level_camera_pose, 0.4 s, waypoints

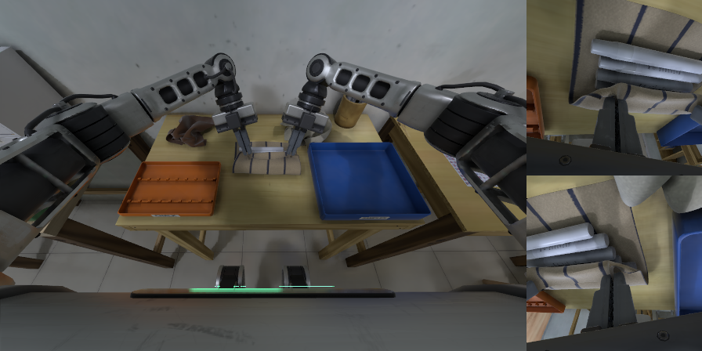R 83 388 349, -28 86 -43, 96 25 -13, 2. L -48 388 350, 27 86 -44, 96 -25 11, 2. Base. Head 0 56. Camera 441, 0 83 56, 100 0 0
R521597337472586457596525487002 L488597338527586456596475511002 B500500500 E500500

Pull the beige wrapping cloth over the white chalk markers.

R521597338472586458596525487008 L488597338527586457596475511017 E499499
